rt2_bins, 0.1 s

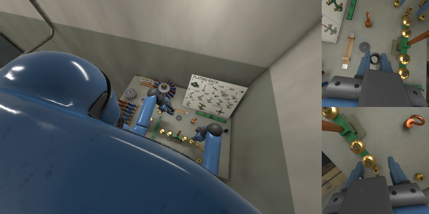R 385 -63 973, 2 17 -98, 99 -15 0, 60. L 430 169 1009, 17 -62 -77, -97 -26 0, 26. Base. Camera 83 36 1752, 39 27 -88, 56 -83 0

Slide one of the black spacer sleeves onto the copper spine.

0 140 125 127 134 126 115 91 117 116 138 128 126 129 212 128 128 128
